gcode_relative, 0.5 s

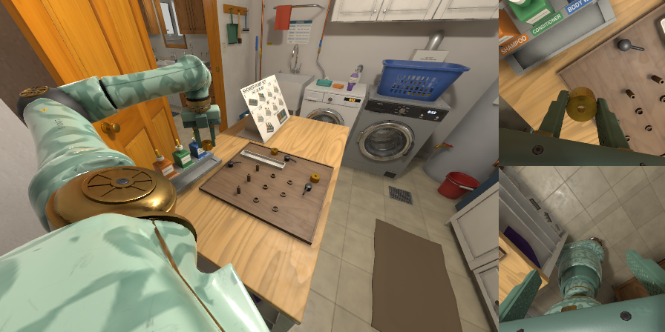R 432 -115 260, 0 0 -100, 0 -100 0, 110. L 292 556 189, 0 0 -100, 93 -36 0, 35. Base. Head 55 39. Camera 129 70 489, 45 63 -63, 82 -57 0

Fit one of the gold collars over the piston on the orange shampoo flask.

T2 G91 G1 X-83.0 Y80.8 Z27.6 A0.3 B0.3 C18.0 S32.1
